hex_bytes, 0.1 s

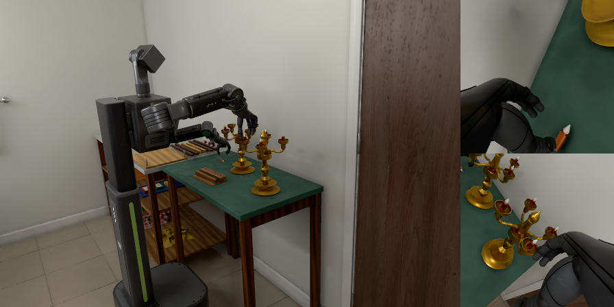R 42 363 1448, 0 100 0, 61 0 79, 55, tips 13 5 105, 20 73 106, 5 73 105, -8 34 55, -17 33 50. L -83 633 2099, -10 95 31, -95 1 -32, 35, tips 13 -15 105, 20 -64 105, 5 -63 105, -8 -34 56, -18 -33 50. Base. Camera 695, -2 29 96, 100 6 0

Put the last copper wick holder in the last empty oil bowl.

8038047FF80080080050E8008008008008008008008008008008008008008008008058028057DA83D79B8FF800800800800800800800800800800800800800800800800800800
